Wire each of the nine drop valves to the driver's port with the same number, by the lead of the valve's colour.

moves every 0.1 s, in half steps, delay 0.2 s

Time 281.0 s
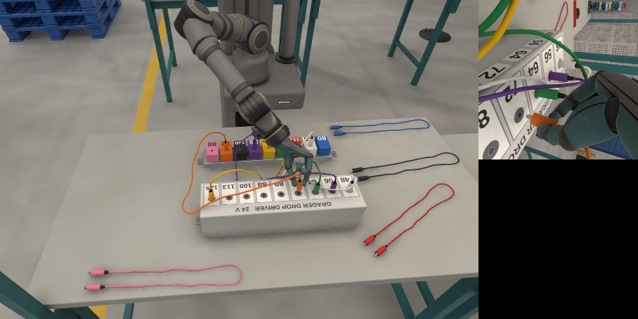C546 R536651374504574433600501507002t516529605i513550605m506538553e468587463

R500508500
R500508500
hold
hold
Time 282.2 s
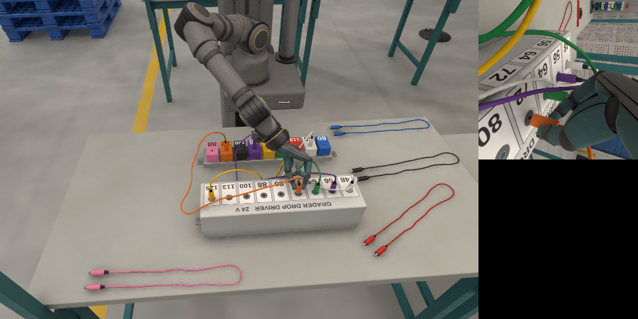C546 R536655374504574433600502507002t515529605i513550605m506538553e468589462

Rt501524489i502475488
R496506498t503525488i497475487
Ri501473486m500500499
hold
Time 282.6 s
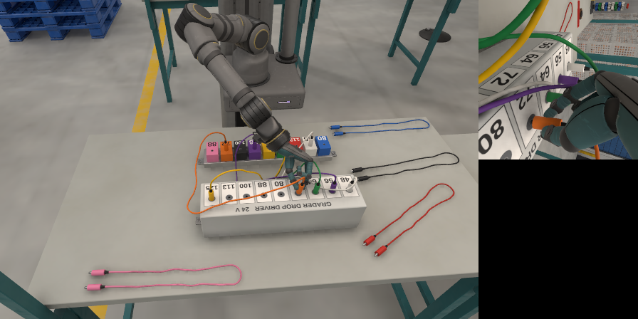C546 R537656375504574433600501507000t511531604i517550606m506538553e468589462

hold
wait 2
Rt506520491i503478490
R496500494t505516494i502482493
Rt505513496i502485495
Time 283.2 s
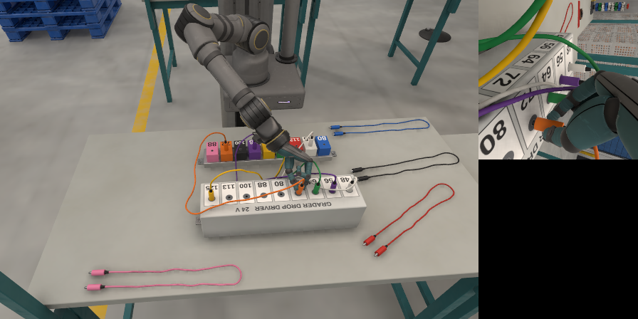C546 R537656375504575434600501507000t509531604i514549605m506538552e468589462

R499500492t504511497i501487496
R498500494t504510497i501488496
Rt503510497i500489496
Rt503509498i501490497
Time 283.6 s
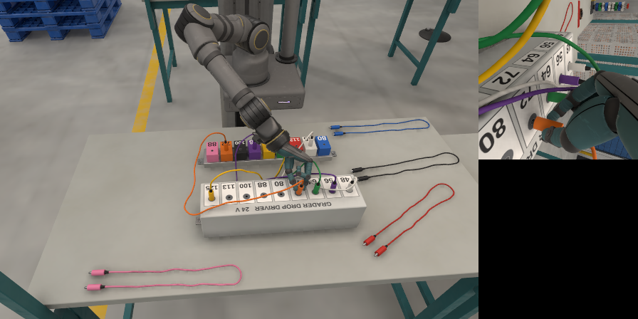C546 R536656374504575434600502507002t510529604i513550606m506538552e468589461

Ri501491497m500500501
Rt503509498
Rt503508498i501492498m500500502
hold
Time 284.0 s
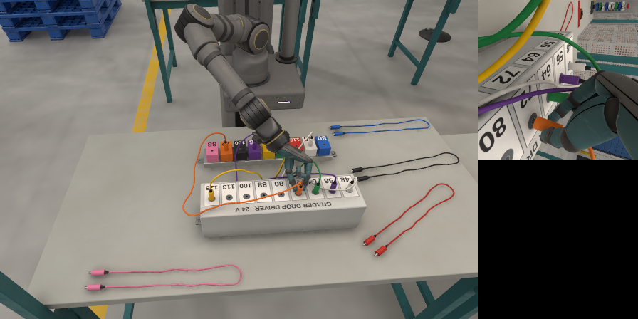C546 R536656374504575433600502507003t510529605i513550606m506538553e468589461

Rt503505498i501495498m500499502
Rt502499499i500502499m500498504
Rt502495499i500506499m500499507
Rt501494500i499506500
Ri500506500
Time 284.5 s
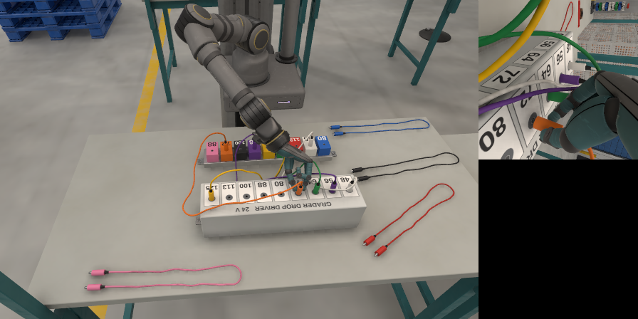C546 R536656374504575433600502507004t512528604i513551605m506536556e468589461

Ri499502500m500500502
Rm500500502
Ri500499500
hold
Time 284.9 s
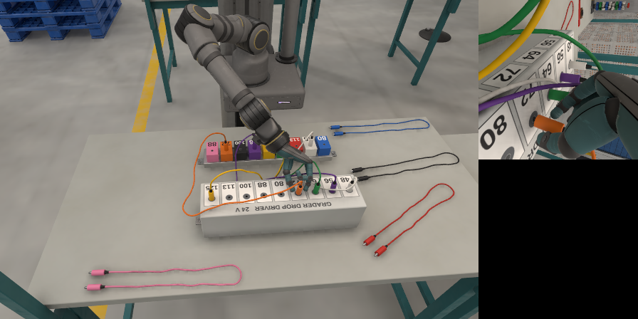C546 R536656374504574433600502507012t512522604i513556605m506536563e468589461

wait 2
R500496496
R500494494t501502500i500498500
R500492494t501505499i501496499m500500499
Rt500502500i500499500m499500500
Rt500504499i500496499m500500499
Rt499499500i499501500m500501500
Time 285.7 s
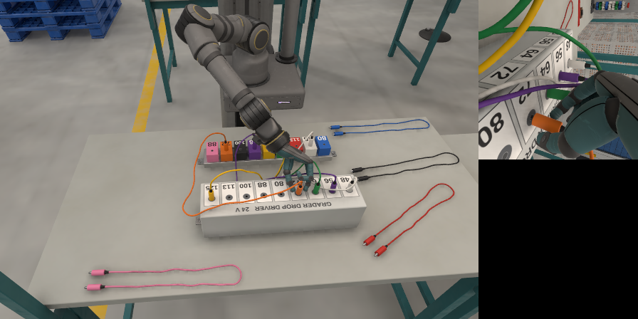C546 R536655373503574433600502507008t513525604i513554605m506536562e469589461

Rt500503499i500497499
Rt500500501i500501501
Rt500503501i500498501
Ri500498501
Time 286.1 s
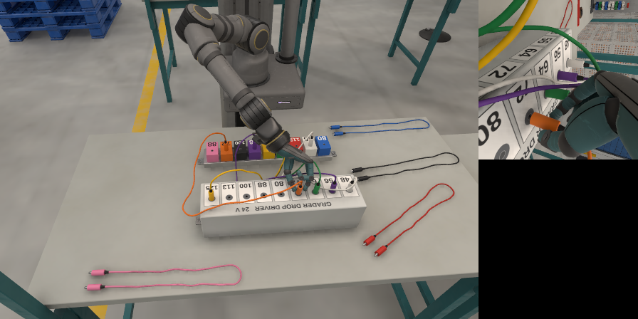C546 R536655373504574433600502507006t513526604i513552604m506537562e469589461

Rt500505500i500495500
Rt500501500
Rt501506498i501494498
Rt501512496i502489496m500500497
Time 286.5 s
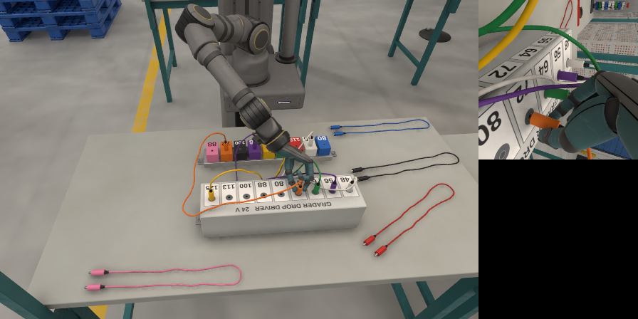C546 R536655373503574433600502507004t513528605i513551606m506537562e469589461

Rt502517494i503485494
R500500500t501516494
Rm500500497
Ri502485494
